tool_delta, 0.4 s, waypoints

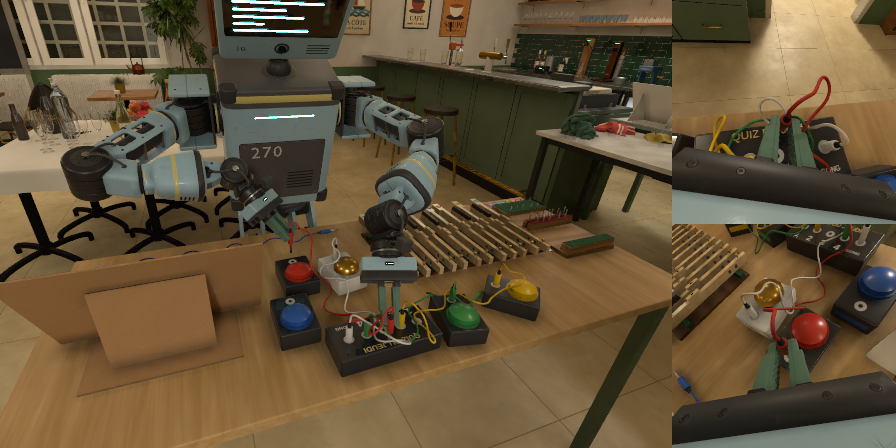R -118 476 839, 67 70 -24, -35 1 -94, 12. L 116 500 553, 2 71 -70, -100 0 -2, 12. Base. Camera 602, 1 47 89, 100 -2 0

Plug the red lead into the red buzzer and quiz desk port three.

R500500500500500500488 L495501488500500500488 B500500500
